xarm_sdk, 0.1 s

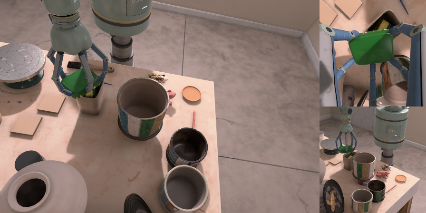R 426 -413 189, 6 0 -100, 80 60 5, 79, tips 0 -60 191, 63 -21 192, 29 40 191, -16 22 191, -49 -16 191. Camera 852 -551 691, -37 45 -81, 62 77 15
arm.set_servo_cartesian([426.3, -413.1, 188.6, 177.0, 1.9, 126.9])
arm.set_gripper_position(367)
arm.move_thumb(0.0, -59.6, 191.2)
arm.move_index(63.3, -20.6, 191.5)
arm.move_middle(29.2, 40.1, 191.0)
arm.move_ring(-16.1, 22.1, 191.4)
arm.move_little(-48.8, -15.8, 191.3)

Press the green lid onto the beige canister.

arm.set_servo_cartesian([414.7, -394.6, 178.6, 177.0, 1.4, 141.4])
arm.set_gripper_position(298)
arm.move_thumb(0.0, -28.9, 186.6)
arm.move_index(19.4, -5.9, 184.7)
arm.move_middle(4.8, 6.0, 180.1)
arm.move_ring(8.5, -11.4, 172.9)
arm.move_little(-8.3, -3.0, 180.5)
